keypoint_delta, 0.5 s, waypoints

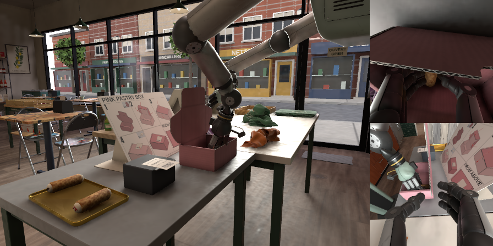R 139 125 1149, -46 49 -74, -85 1 53, 27, tips 0 -23 145, 23 22 146, 0 22 146, -23 22 146. L 118 283 982, -24 93 27, -53 10 -84, 23, tips 0 21 145, 23 -19 146, 0 -20 147, -23 -17 146. Base. Camera 1115, 0 17 99, 100 1 0

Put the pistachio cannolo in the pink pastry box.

R500500500504500497496500502t500500500i500500500m500500500r500500500 L500500500498500496503499504t500502499i500497500m500498500r500497500 B500500500
